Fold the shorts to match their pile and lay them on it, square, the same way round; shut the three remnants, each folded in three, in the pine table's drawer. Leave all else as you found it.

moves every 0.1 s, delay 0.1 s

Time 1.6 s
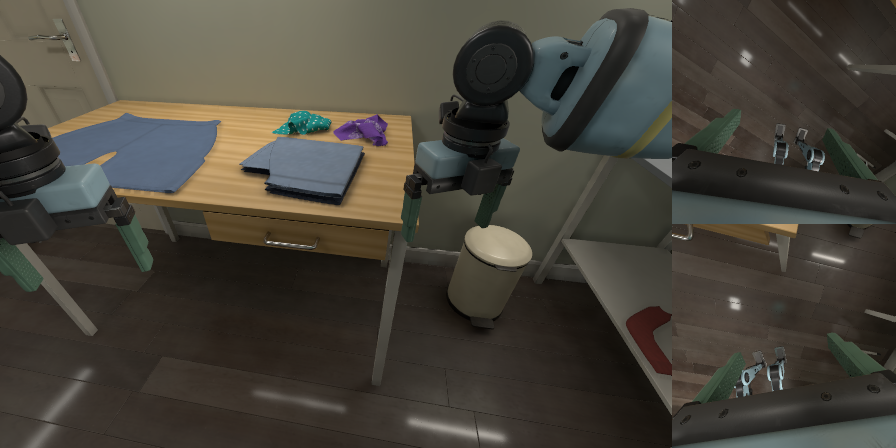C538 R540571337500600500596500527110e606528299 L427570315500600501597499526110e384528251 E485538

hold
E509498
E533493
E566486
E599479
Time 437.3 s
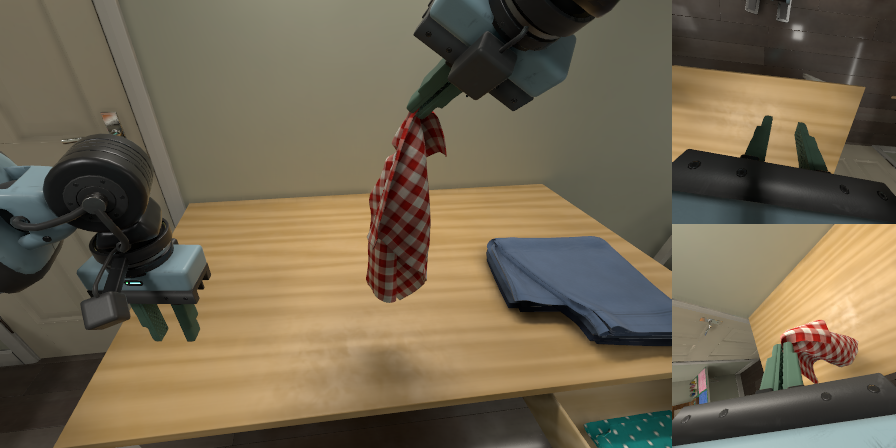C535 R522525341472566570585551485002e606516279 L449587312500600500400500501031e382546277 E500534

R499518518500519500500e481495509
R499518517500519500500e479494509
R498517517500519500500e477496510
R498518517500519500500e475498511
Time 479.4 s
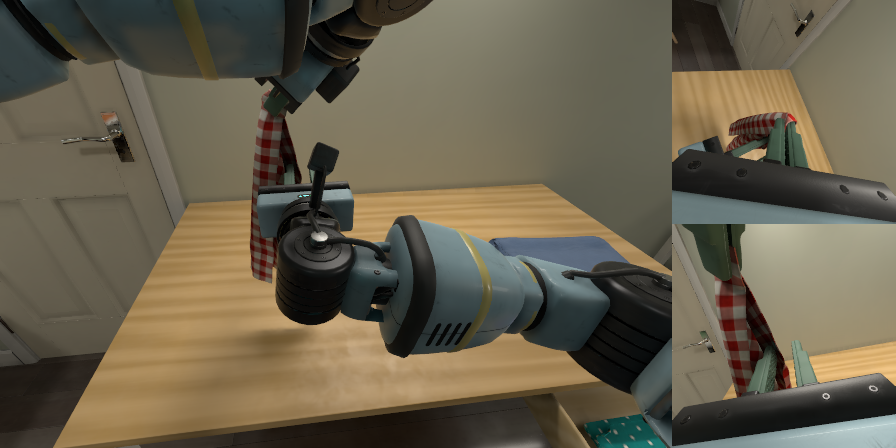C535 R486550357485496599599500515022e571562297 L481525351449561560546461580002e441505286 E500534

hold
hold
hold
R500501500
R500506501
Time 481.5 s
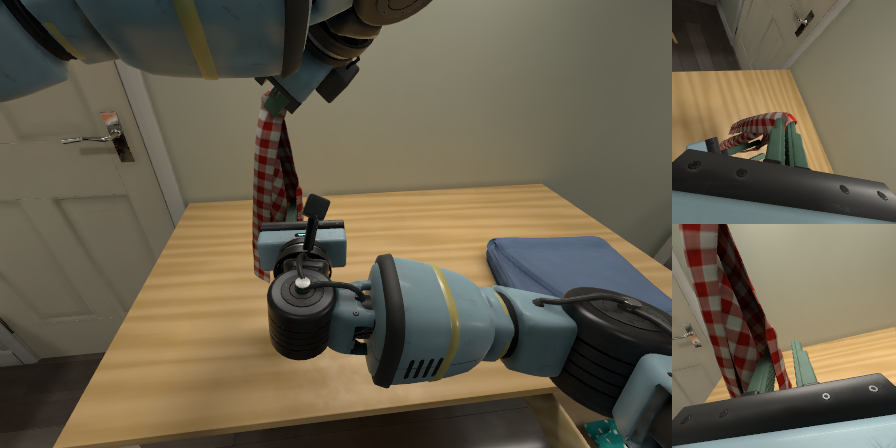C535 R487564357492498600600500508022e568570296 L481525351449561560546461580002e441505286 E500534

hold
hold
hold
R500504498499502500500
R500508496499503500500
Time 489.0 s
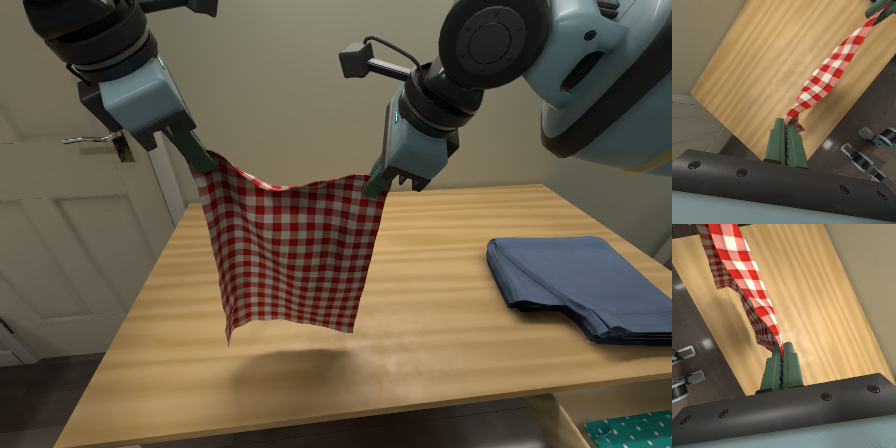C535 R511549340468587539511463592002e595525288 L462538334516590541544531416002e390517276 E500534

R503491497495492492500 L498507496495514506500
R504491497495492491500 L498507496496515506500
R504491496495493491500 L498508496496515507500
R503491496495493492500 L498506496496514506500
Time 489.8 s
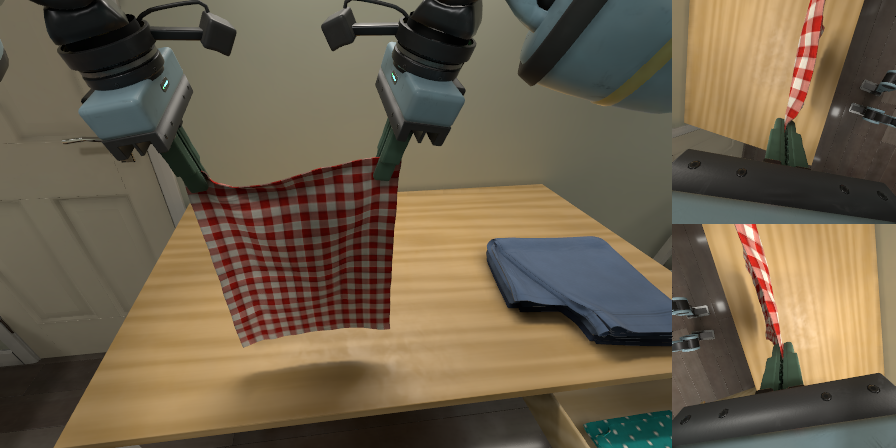C535 R514543338480595524489474596002e587519289 L461543332514595527511526404002e392518278 E500534

hold
E503503
E511514
E520524
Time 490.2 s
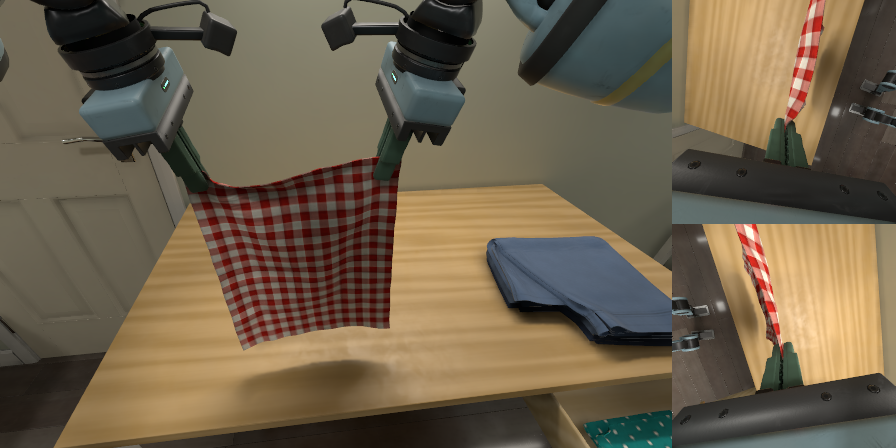C535 R514543338480595524490474596002e587519289 L461543332514595527510526404002e392518279 E500535

E520525
hold
hold
hold
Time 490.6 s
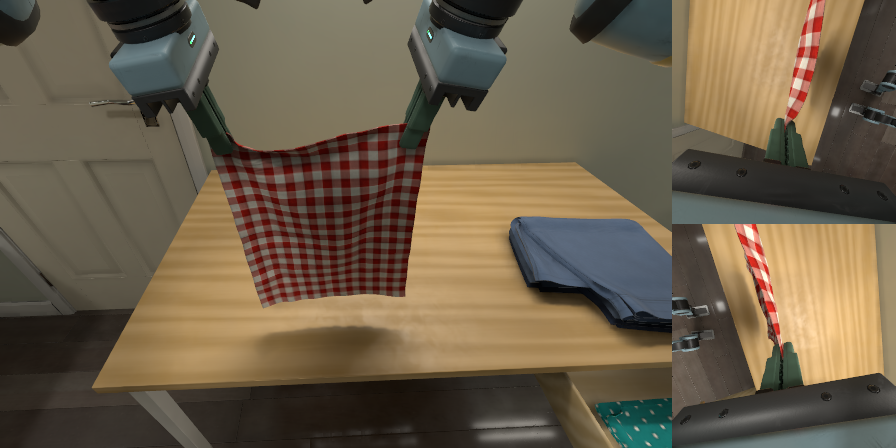C540 R522541337482595525497474596002e592517283 L469541336516595526503526403002e396516287 E504540

hold
hold
hold
hold
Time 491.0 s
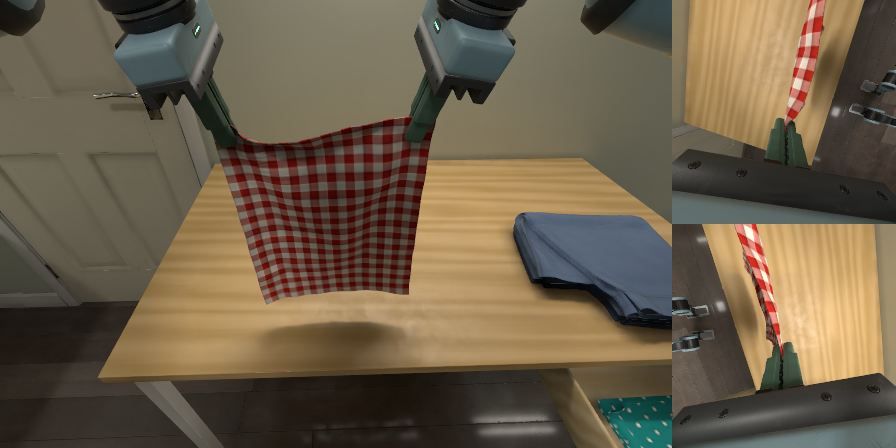C541 R523541337482595525497474596002e592517283 L469541336516595526503526403002e396516288 E505540

hold
R501506481497500501500 L499503480498500501500
R503511462495499501500 L499506461495500502500e489498492
R504513452494499502500 L499506452494500502500e487497490
R503513453494499502500e523505490 L499507453493499502500e489499492
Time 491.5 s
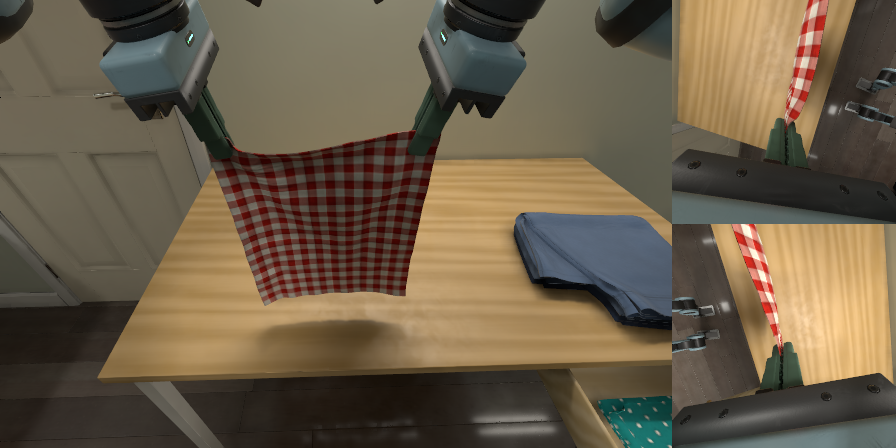C541 R523543330481596522497477597002e596519281 L469542328515596523503523403002e394516286 E505540

R502516460495500501500 L499512460495500501500e490502494
R502518466496500500500 L500517466496500501500e491503495
R501519469496500500500 L501519469496500500500e492504496
R501519472 L501519473
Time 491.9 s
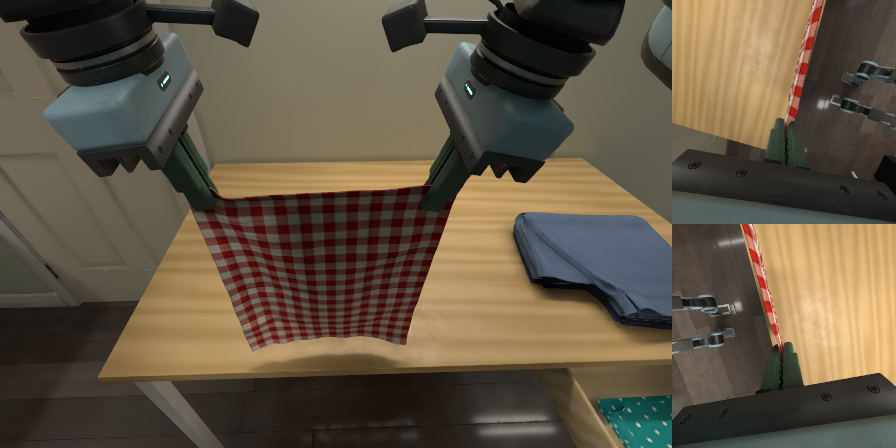C541 R524550312479596516498483598002e605521277 L469547310513598517503517401002e390516283 E505540

R501520484 L500520484
R500520497500500500500 L500520497501500500500
R500520504501500500500 L500520504
R500521506503499500500 L500520506502500500500
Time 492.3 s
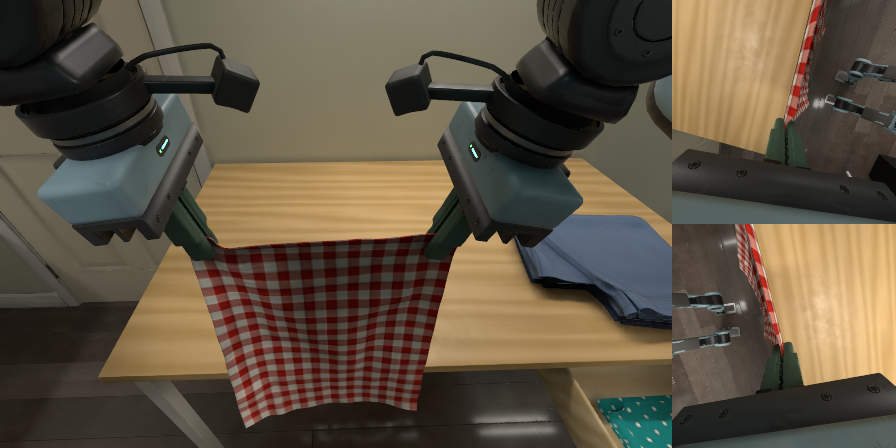C541 R524558305479597515498484599002e608525277 L469556303514598516503515401002e387519283 E505540

R500518512504499500500 L499518512504500501500
R500516518504500500500 L499517519505500501500
R500515522504500500500 L499516523505500500500
R499516524505500500500e498506503 L498516525504500500500e499507502
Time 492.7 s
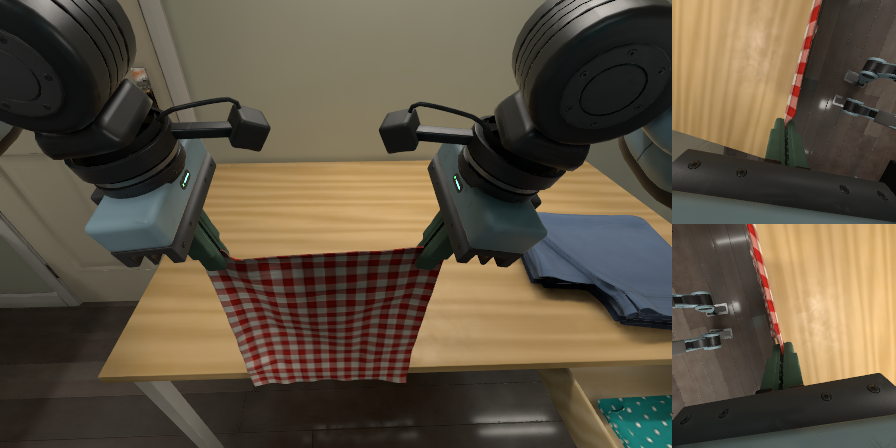C541 R524567311478596520497479598002e608531278 L469564310513597521503521402002e387524284 E505540

R499514527505500500500 L498514528505500500500e502506503
R499513530505500500500 L499513530505500500500e502507504
R500512532505500500500 L499513532505500500500
R500512532505500500500 L498513533505500501500
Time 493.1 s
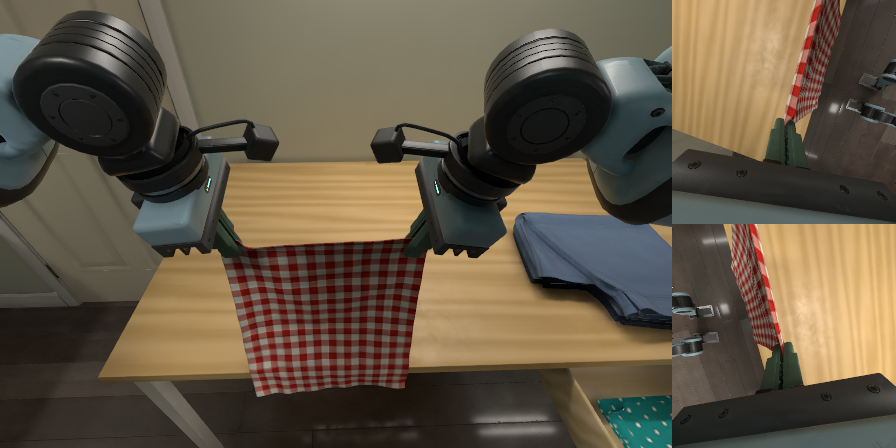C541 R524572321478594526497473596002e607533280 L469570320513595527503526404002e387527286 E505540

R499512532505500500500 L498513533505501501500
R500512531505500500500 L499512533505501500500
R500512533505500500500 L498512534505500500500
R499512534505500500500 L498513535505499500500e507506506
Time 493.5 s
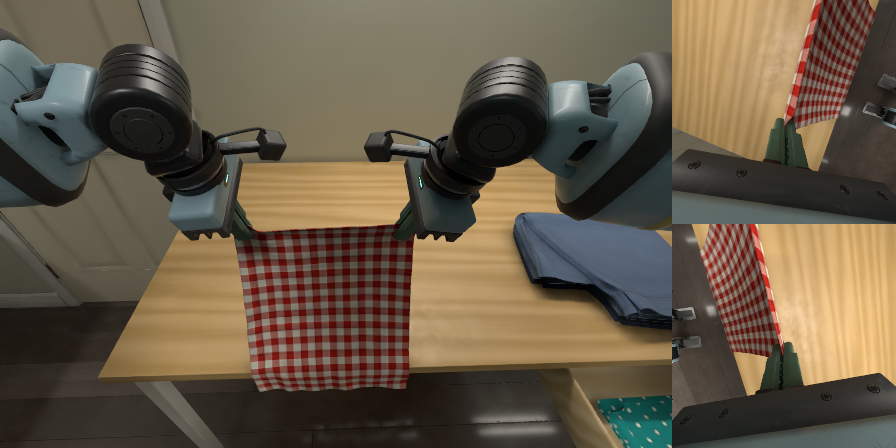C541 R523578337478592533497466594002e603538283 L468576336513593534503534406002e390532289 E505540

R499512535505500500500e489505507 L498513535506500501500e507505507
R500512535505500500500 L498512535506500501500e508507507
R500511535506501500500 L499512535505500500500e508507507
R500511532505501500500 L499511533505500500500
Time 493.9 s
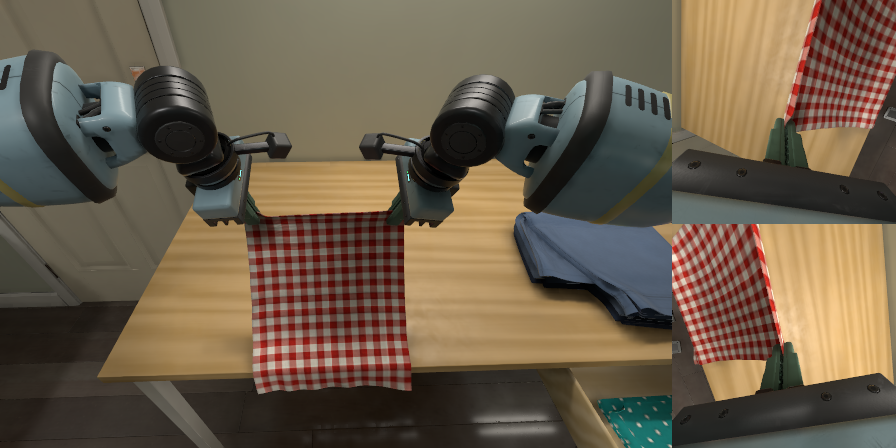C541 R523583352478589539497459591002e597541286 L468582351513591540503540409002e394534292 E505540

R500507520503500500500 L498508520
R500501507 L499502507
hold
R501499499
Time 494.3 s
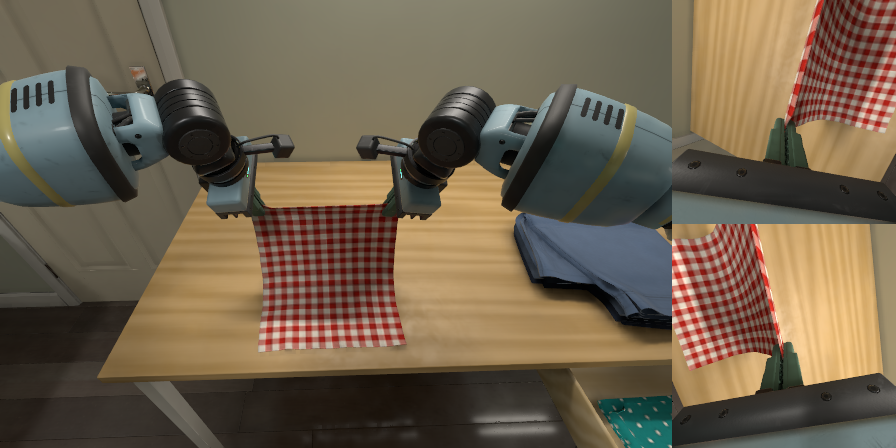C541 R523586359478588542497456590002e595542287 L467584358513589543503543410002e395536293 E505540

hold
hold
hold
hold
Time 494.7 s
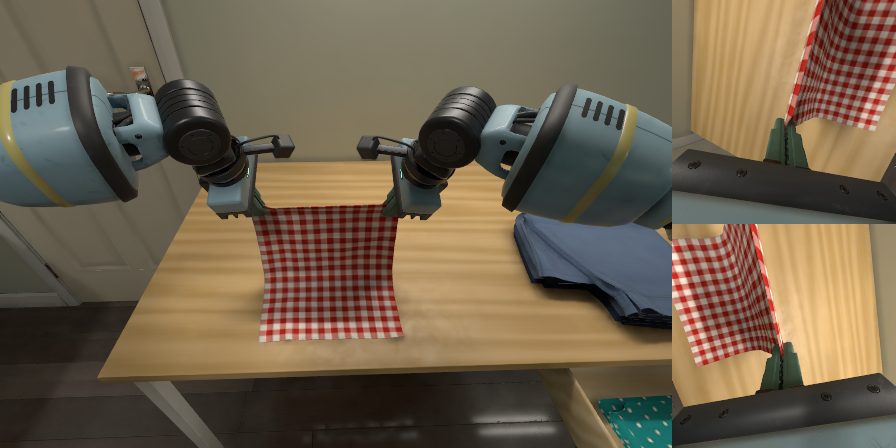C541 R523586358478588542497456590002e595542287 L468584358513589543503543410002e395536293 E505540

hold
hold
hold
R500506507502500500500 L499506507502500500500
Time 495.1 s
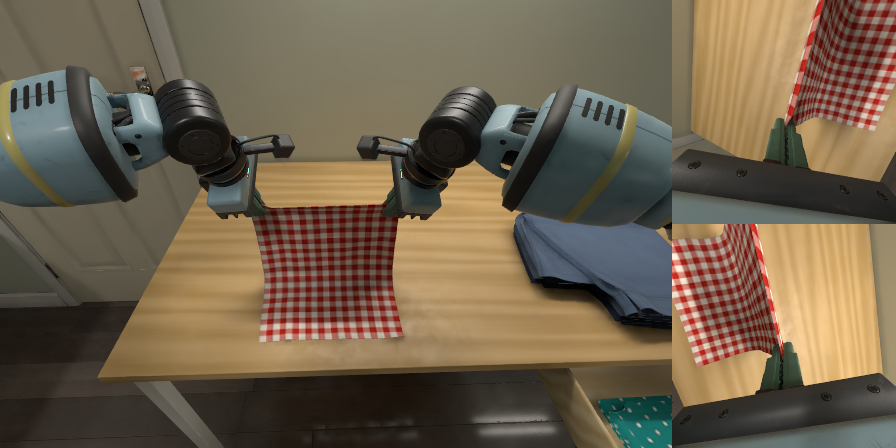C541 R523586358478588542497456590002e595542287 L468584358513589543503543410002e395536293 E505540

R500513514504500500500 L499513513504500500500
R500518517504500500500 L499517516504500501500
R500517518504500500500 L499516517504500501500
R500517517504500500500 L499515516504500500500
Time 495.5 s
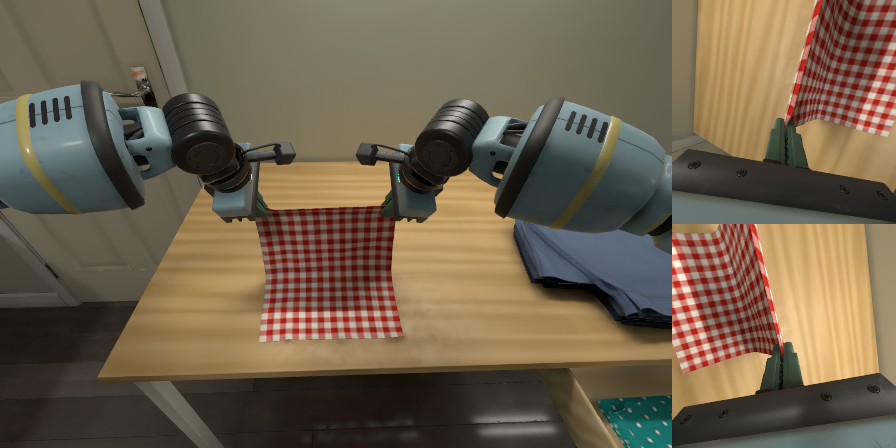C541 R523591364477586546497452588002e593546288 L467589363513587547502547412002e397539294 E505540

R500517516505500499500 L499516515505500500500
R500520514505500499500 L499519513505500501500
R500522513505500500500 L499523511505500501500
R500524512505501500500 L499524510505500500500e503509502
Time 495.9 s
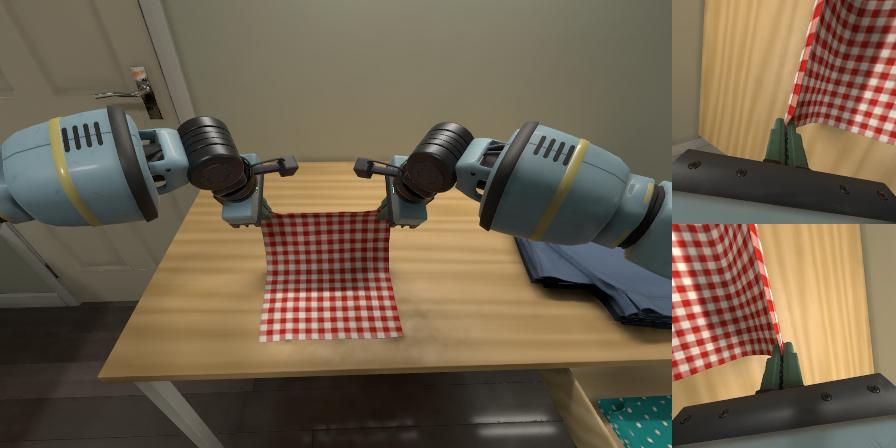C541 R522597370478583551497447585002e591550289 L467595368513585552502552415002e398543295 E505540

R500522511505501500500 L499522509505500500500e502509501
R500515506 L499514506
R501506502
hold
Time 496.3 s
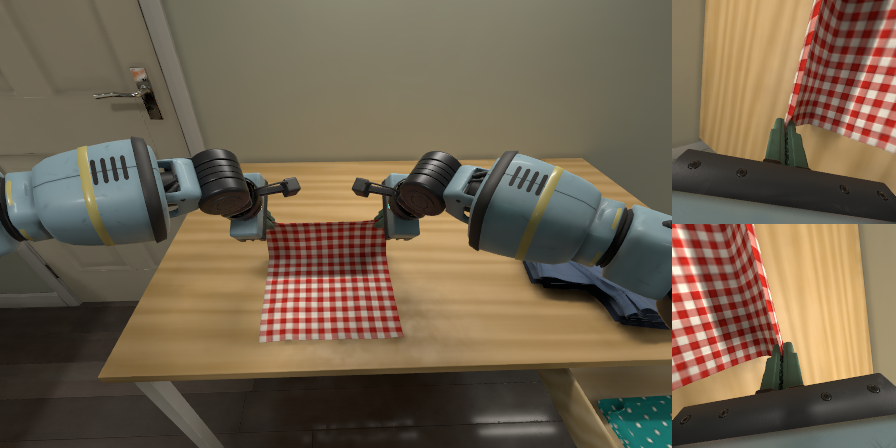C541 R522606374478580555498443582002e589555289 L467604372513581557502557418002e399547295 E505540

hold
hold
R500507496502500500500 L499507495502500500500
R501514491503500500500 L500514489503500501500
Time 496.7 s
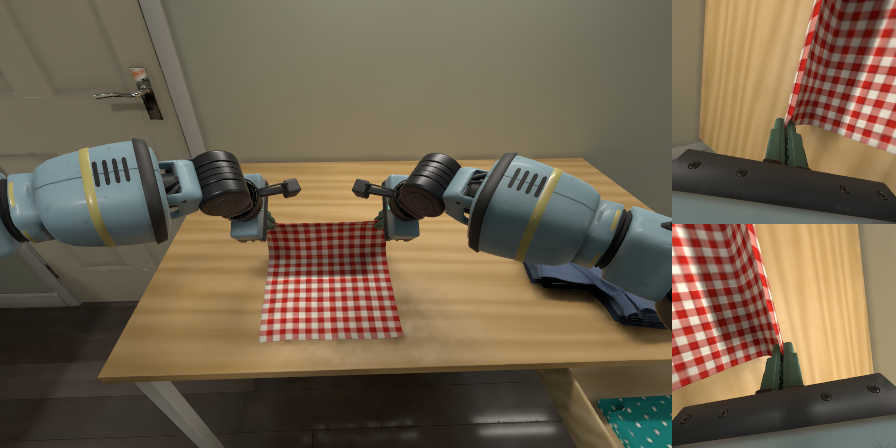C541 R522606374478580556498442582002e589555289 L467604372513581557502557418002e399547295 E505540

R501518489504500500500 L500518487504499501500
R501517490504500500500e508508496 L500518487504499500500
R501517489504500500500e508507496 L500518486504500500500
R501515488504500500500 L500517485503500500500
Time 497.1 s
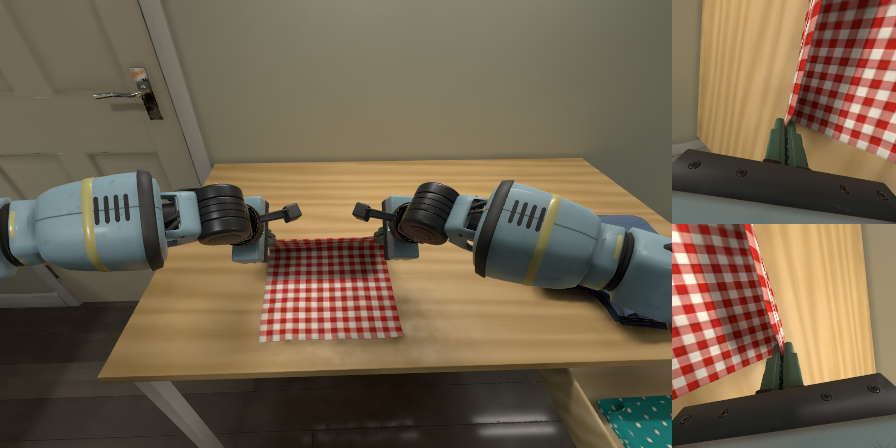C541 R522614369477577560498438578002e592559287 L467612366512578561503562421002e396551294 E505540

R501515486503500500500 L500517485503500500500
R501514487503500500500 L500517485504500501500
R501514487503500500500 L500516485
R501513487 L499516486
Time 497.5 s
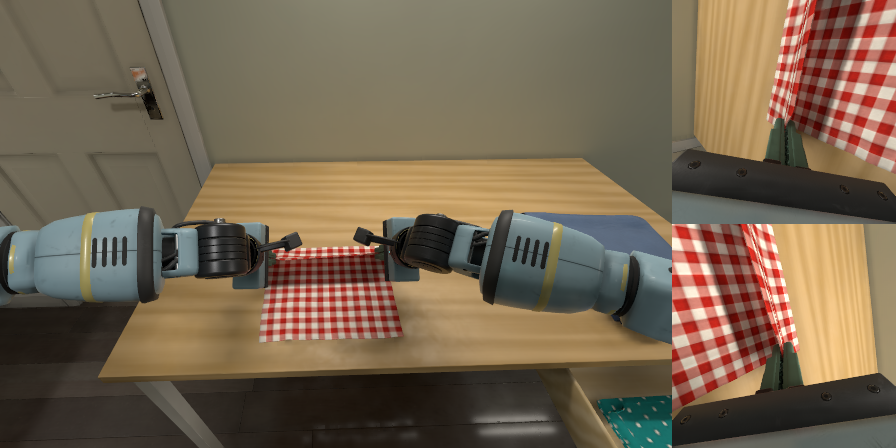C541 R523620364477574564498434575002e596563285 L468619360512575565502566425002e394556292 E505540

R501512488501500500500 L499516486501500500500
R501512489501500499500 L500514487502500500500
R501508493 L500508493
R501503497501501500500 L500503498
